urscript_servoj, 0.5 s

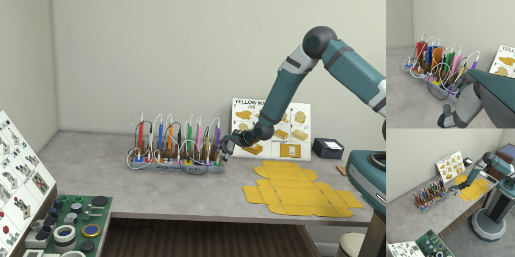R joints 51 52 113 -33 40, 454 -435 130, 49 2 -87, 14 -99 6, 23, tips 16 20 106, 16 73 108, 6 43 74. Torso joints 767. Base. Camera 719 731 707, -12 -92 -37, -99 9 10
servoj([0.8913, 0.9014, 1.9650, -0.5693, 0.7032])
rq_move(194)
set_thumb([0.016, 0.020, 0.106])
set_index([0.016, 0.073, 0.108])
set_middle([0.006, 0.043, 0.074])
set_torso([0.767])
set_base([0.000, 0.000, 0.0000])

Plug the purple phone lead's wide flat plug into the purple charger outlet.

servoj([0.8947, 0.7973, 2.0744, -0.5632, 0.6771])
rq_move(154)
set_thumb([0.015, 0.009, 0.115])
set_index([0.015, 0.084, 0.116])
set_base([0.000, 0.000, 0.0002])
